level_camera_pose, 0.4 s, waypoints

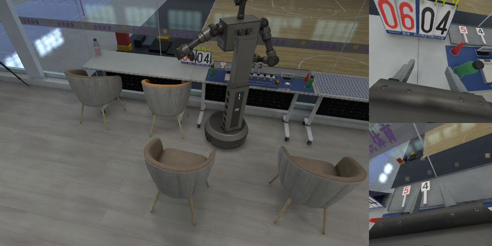R 738 1294 2628, 4 49 87, 98 15 -13, 45. L 116 1307 2569, 29 71 64, 91 0 -42, 78. Base. Camera 2269, 0 67 74, 100 0 0
R684824907504549587598515487045 L529827892529571564591500458078 B500500500

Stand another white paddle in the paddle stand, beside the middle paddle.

R667840933486581557598519497045
